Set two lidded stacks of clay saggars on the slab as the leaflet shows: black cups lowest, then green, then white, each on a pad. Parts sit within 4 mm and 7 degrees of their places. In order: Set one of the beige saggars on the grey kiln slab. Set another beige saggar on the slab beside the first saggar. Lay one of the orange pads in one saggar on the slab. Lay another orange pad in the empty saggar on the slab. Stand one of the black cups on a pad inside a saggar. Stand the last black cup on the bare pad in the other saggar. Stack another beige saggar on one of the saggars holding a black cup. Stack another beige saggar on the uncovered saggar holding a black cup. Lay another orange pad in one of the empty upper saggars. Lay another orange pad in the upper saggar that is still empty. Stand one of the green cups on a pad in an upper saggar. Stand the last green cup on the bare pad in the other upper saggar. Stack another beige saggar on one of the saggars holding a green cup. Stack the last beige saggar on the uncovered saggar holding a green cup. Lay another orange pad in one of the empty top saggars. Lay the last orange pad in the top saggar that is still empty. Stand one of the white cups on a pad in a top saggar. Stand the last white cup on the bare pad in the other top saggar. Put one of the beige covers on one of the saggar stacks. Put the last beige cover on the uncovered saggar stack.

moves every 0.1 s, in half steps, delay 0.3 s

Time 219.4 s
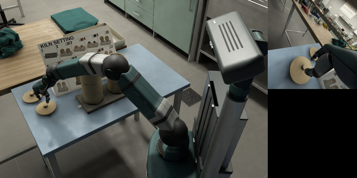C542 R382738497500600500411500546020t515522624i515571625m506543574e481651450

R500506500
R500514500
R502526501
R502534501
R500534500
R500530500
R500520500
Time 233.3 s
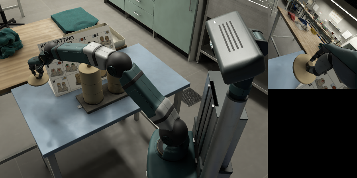C542 R378709513487599507416485552007t516530624i516561625m507544563e484650453

R592432506499510498500
R594438510499510498500
R597446517501512498500
R600452522500514500500
R603458525498516499500
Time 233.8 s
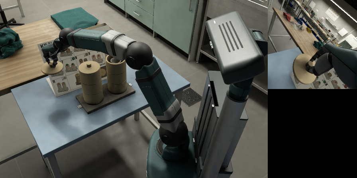C542 R400691513488599508420486558007t516530624i516561625m507544563e502635445

R606462528499516498500
R608468531501518498500
R607474532501518498500
R609480533500520500500
R609486535500522500500
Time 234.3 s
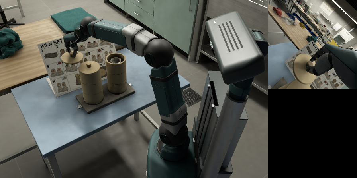C542 R426680518490599510428486568007t516530624i516561625m507544563e518627437

R610492537501522498500
R610498539499522498500
R606504538499522498500
R597510534501520498500
R579522529501516498500
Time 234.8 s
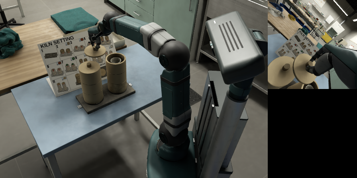C542 R454676526491599511441486580007t516530624i516561625m507544563e530624429

R558534524500514500500
R537542516t503517494m500501499
R518540509
R509530504
R503518503500500500500
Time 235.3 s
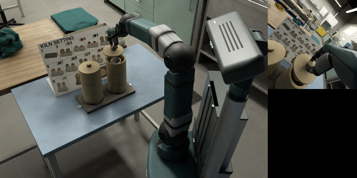C542 R472681533493599512453486587007t516530624i516561625m507544563e534623425

hold
R500500500500500500500
hold
hold
hold
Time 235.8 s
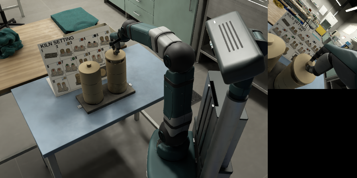C542 R475688534494599512455486588008t517531624i516561625m507545562e534624426

R501504498
R501510498
R501516498
R501518498
R501514498
R500510500t501513496i502488496
R500506500t500504499i500496499
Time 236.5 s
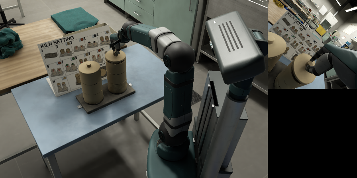C542 R475689534494599512455486588008t517531624i516561625m507545562e534624426

R500504500t500499500i500501500
Rt500497500i500503500
Rt500496500i500504500
hold
Rt500497500
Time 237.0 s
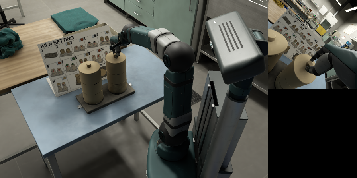C542 R475692534494599513455486588009t517530624i516563625m507545562e534624427

Rt500495500i500503500m500499502
Rt499494500i500504500m500499506
Rt499494501
Rt498495501i500503500m499500506
R502500501t498496501m499500506
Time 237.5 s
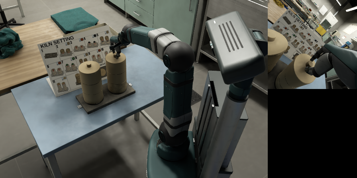C542 R475693534494599512455486588016t517525623i516567625m507545563e534624427

R502492501t498496501
R500480500m500500502
R500456500t499501500m500500502
R501438496t500503499
R508430484496500499500
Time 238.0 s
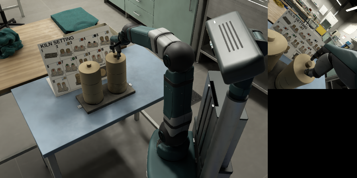C542 R475692534494599512455486588023t515520624i516571625m506544572e534624427

R516434471493500496500t501502500
R524450457489500495500m500500501
R528470449487500494500
R527484451487500494500
R522490462491500496500
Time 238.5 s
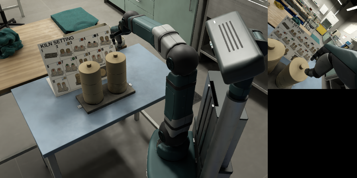C542 R477676529495599509455490589021t515522624i516571625m506544574e536623422

R515496475493500496500
R508498484
R504500493496500499500
hold
hold
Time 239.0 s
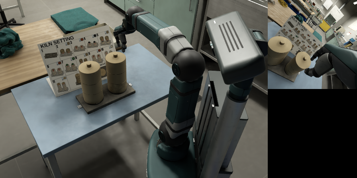C542 R483673519499600502455498589021t515522624i516571625m506544574e539624415

hold
hold
hold
hold
hold
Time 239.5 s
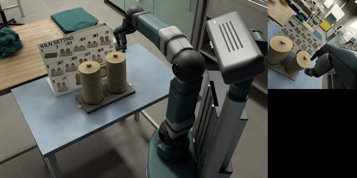C542 R483673518500600500455500589021t515522624i516571625m506544574e540624415

hold
hold
hold
hold
hold
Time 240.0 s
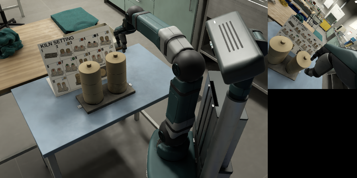C542 R483673518500600500455500589021t515522624i516571625m506544574e540624415

done
